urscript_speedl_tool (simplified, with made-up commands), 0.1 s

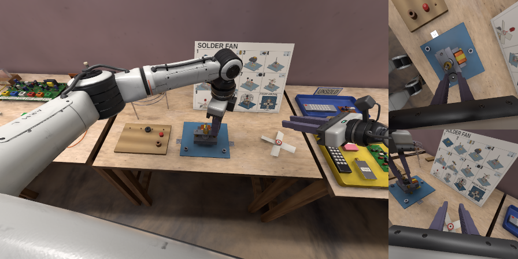R 340 423 375, -43 57 70, 85 0 53, 32. L 81 468 375, 0 100 0, 38 0 93, 23. Base. Head 13 51. Camera 561, 0 78 63, 100 0 0

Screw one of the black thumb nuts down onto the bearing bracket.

right: speedl(in_tool([0.000, 0.000, 0.000, 0.00, 0.00, 0.00]), a=5)
right: rq_move(191)
left: speedl(in_tool([0.000, 0.000, 0.000, 0.00, 0.01, 2.03]), a=5)
left: rq_move(225)
set_base([0.000, 0.000, 0.00])
set_head([0.00, 0.00])
